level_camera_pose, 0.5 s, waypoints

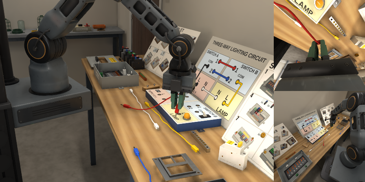R 136 367 875, -1 100 -1, 92 1 -38, 11. Base. Camera 492, 0 35 94, 100 -1 0
R534592469499600499592501462011 B500500500

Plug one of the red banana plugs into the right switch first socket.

R549592487522591534582501443000
